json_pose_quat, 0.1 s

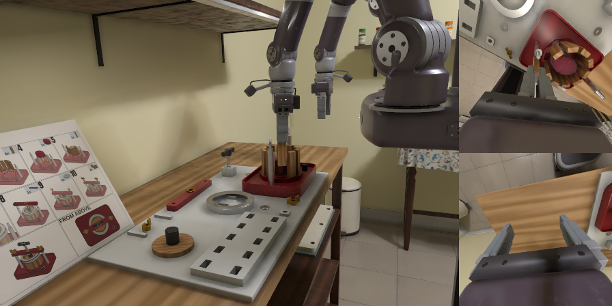R 323 -434 1029, 0 0 -100, 0 100 0, 94. L 357 7 1024, 0 1 -100, 36 -93 -1, 11. Base. Camera 80 936 1222, 42 -88 -24, -91 -42 -5
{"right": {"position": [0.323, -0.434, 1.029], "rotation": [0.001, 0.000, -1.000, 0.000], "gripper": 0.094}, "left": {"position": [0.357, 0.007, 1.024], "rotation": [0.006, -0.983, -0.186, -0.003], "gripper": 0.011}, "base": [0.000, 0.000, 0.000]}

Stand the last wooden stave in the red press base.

{"right": {"position": [0.323, -0.433, 1.029]}, "left": {"position": [0.366, -0.011, 0.997], "rotation": [0.000, -0.987, -0.158, -0.002], "gripper": 0.000}, "base": [0.000, 0.000, -0.001]}
